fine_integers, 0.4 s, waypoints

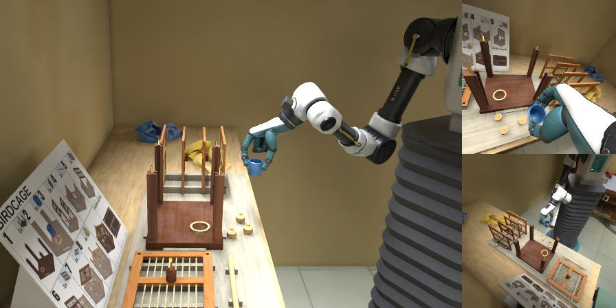R 433 -353 192, 28 13 -95, 42 -91 0, 34, tips 15 21 124, 24 71 125, 6 70 125, -10 41 62, -22 40 56. Base. Camera 1132 508 621, -54 -76 -34, -82 56 5
43332,-35328,19202,-29678,-6620,-4644,3448,1549,2137,12421,2354,7129,12533,594,7040,12550,-962,4108,6170,-2168,3971,5595,0,0,0

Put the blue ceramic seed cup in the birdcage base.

50646,-35581,15520,-29058,-8528,-4506,1893,1597,2895,12255,2313,6701,12435,594,6819,12444,-1059,4208,5825,-2114,4106,5264,6,-10,5
